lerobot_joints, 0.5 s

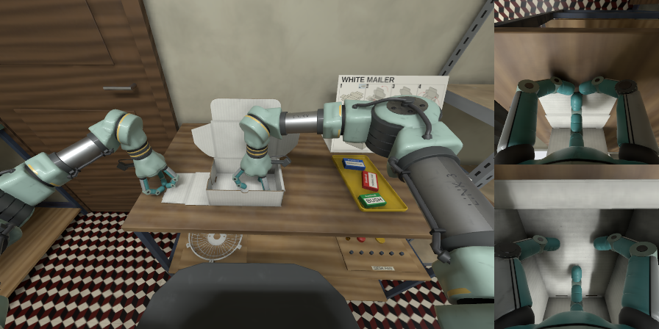R joints 99 13 -106 88 -107 91 76, 512 -21 8, 0 0 -100, -86 51 0, 56, tips 0 -36 137, 32 18 137, -31 18 137. L joints 72 50 -66 94 -132 116 32, 513 283 0, -1 -17 -98, 87 48 -9, 9, tips 0 13 131, 10 -6 131, -10 -6 131. Torso joints 249. Base. Head 1 42. Camera 105 2 473, 75 1 -66, 1 -100 0
{"right_j1.pos": 99.3, "right_j2.pos": 13.1, "right_j3.pos": -106.3, "right_j4.pos": 87.6, "right_j5.pos": -107.0, "right_j6.pos": 91.0, "right_j7.pos": 75.7, "right_grip.pos": 39, "right_thumb_x.pos": 0.0, "right_thumb_y.pos": -35.6, "right_thumb_z.pos": 136.6, "right_index_x.pos": 31.5, "right_index_y.pos": 18.1, "right_index_z.pos": 137.0, "right_middle_x.pos": -30.8, "right_middle_y.pos": 17.7, "right_middle_z.pos": 137.0, "left_j1.pos": 71.8, "left_j2.pos": 50.1, "left_j3.pos": -65.7, "left_j4.pos": 94.3, "left_j5.pos": -131.9, "left_j6.pos": 115.9, "left_j7.pos": 32.4, "left_grip.pos": 6, "left_thumb_x.pos": 0.0, "left_thumb_y.pos": 13.2, "left_thumb_z.pos": 131.1, "left_index_x.pos": 10.5, "left_index_y.pos": -6.0, "left_index_z.pos": 130.7, "left_middle_x.pos": -10.5, "left_middle_y.pos": -6.2, "left_middle_z.pos": 130.8, "t1.pos": 249.5, "forward.pos": 0.0, "left.pos": 0.0, "turn_left.pos": 0.0, "pan.pos": 0.6, "tilt.pos": 41.6}

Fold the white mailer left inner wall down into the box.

{"right_j1.pos": 97.6, "right_j2.pos": 12.9, "right_j3.pos": -106.9, "right_j4.pos": 87.3, "right_j5.pos": -107.9, "right_j6.pos": 89.7, "right_j7.pos": 76.3, "right_grip.pos": 41, "right_thumb_x.pos": 0.0, "right_thumb_y.pos": -34.6, "right_thumb_z.pos": 136.7, "right_index_x.pos": 28.7, "right_index_y.pos": 17.9, "right_index_z.pos": 140.1, "right_middle_x.pos": -37.8, "right_middle_y.pos": 20.5, "right_middle_z.pos": 139.9, "left_j1.pos": 72.0, "left_j2.pos": 48.7, "left_j3.pos": -65.7, "left_j4.pos": 94.6, "left_j5.pos": -132.2, "left_j6.pos": 116.1, "left_j7.pos": 33.9, "left_grip.pos": 10, "left_thumb_x.pos": 0.0, "left_thumb_y.pos": 15.4, "left_thumb_z.pos": 132.2, "left_index_x.pos": 12.9, "left_index_y.pos": -7.8, "left_index_z.pos": 132.6, "left_middle_x.pos": -12.9, "left_middle_y.pos": -7.8, "left_middle_z.pos": 132.6, "t1.pos": 248.8, "forward.pos": 0.0, "left.pos": 0.0, "turn_left.pos": 0.0, "pan.pos": 0.6, "tilt.pos": 41.6}
